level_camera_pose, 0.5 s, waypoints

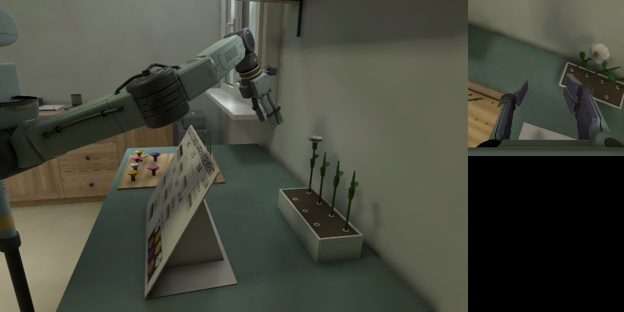R 111 179 942, 40 89 23, 53 -1 -85, 66. Base. Camera 465, 1 31 95, 100 -2 0
R528545485540589523553499415066 B500500500

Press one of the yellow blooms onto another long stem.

R484545509542589519543499410066
